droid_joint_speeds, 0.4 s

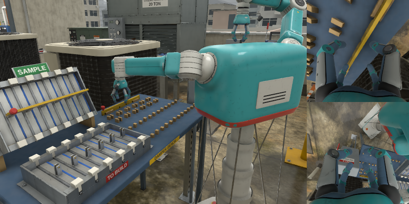R joints 134 74 -81 120 -40 97 166, 270 -197 397, 1 0 -100, 0 100 0, 40, tips 0 -27 123, 26 0 123, 0 26 123, -26 0 123. L joints 72 52 -71 56 -90 82 120, 588 391 49, 0 -1 -100, -21 98 -1, 75, tips 0 44 123, 44 0 123, 0 -44 123, -44 0 123. Torso joints 442. Base. Camera -651 765 488, 85 -40 -34, -43 -90 -1

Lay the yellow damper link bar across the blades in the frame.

[0.00, 0.00, 0.00, 0.00, 0.00, 0.00, 0.00, 0.68, 0.000, 0.000, 0.000, 0.000, 0.000, 0.000, 0.000, 0.000, 0.000, 0.000, 0.000, 0.000, -0.02, 0.00, 0.00, 0.02, 0.00, -0.01, -0.50, 0.60, 0.000, -0.029, 0.000, -0.031, 0.000, 0.000, 0.000, 0.031, 0.000, 0.029, 0.000, 0.000, 0.000, 0.000, 0.000, 0.000]
